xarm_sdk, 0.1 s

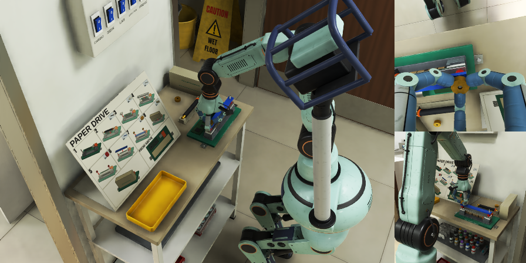R 357 4 83, 0 0 -100, 77 64 0, 20, tips 0 -19 131, 16 9 131, -15 8 132. Base. Camera -7 1120 1272, 24 -65 -72, -94 -34 0
arm.set_servo_cartesian([356.7, 4.1, 82.5, -179.9, -0.1, 130.0])
arm.set_gripper_position(122)
arm.move_thumb(0.0, -18.9, 131.4)
arm.move_index(15.9, 8.8, 131.4)
arm.move_middle(-15.5, 8.3, 131.8)
base.move(0.0, 0.0, 0.0)

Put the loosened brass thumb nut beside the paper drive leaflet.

arm.set_servo_cartesian([356.8, 3.9, 82.6, -179.9, -0.1, 157.5])
arm.set_gripper_position(35)
arm.move_thumb(0.0, -12.2, 127.6)
arm.move_index(6.0, 3.3, 124.7)
arm.move_middle(-4.6, 3.3, 125.1)
